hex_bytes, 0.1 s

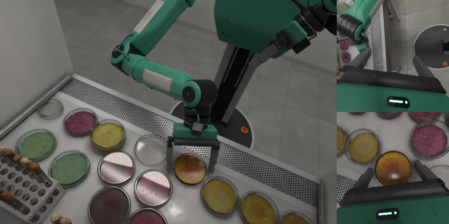R 123 557 268, 1 82 -58, -100 0 -2, 108. L 290 346 491, -50 86 -2, 58 35 74, 110. Camera 1395, 8 77 64, 99 -11 0

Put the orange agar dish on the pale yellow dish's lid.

800800800800800800437800800800800800800000
